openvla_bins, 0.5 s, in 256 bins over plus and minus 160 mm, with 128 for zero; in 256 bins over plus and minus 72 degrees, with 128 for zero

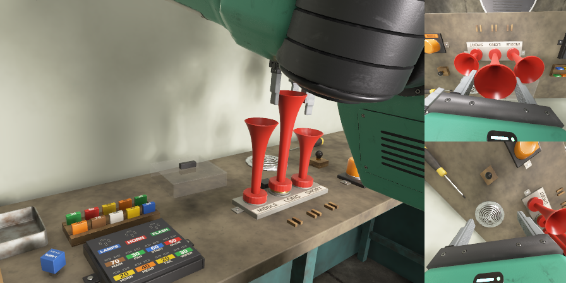R 277 -108 1069, -4 95 31, 20 31 -93, 93. L 189 -105 833, -5 95 32, -90 9 -42, 79. Base. Camera 412, 4 -95 -30

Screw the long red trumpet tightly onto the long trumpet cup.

128 128 128 128 128 128 216 127 126 128 128 128 128 166 128 128 128
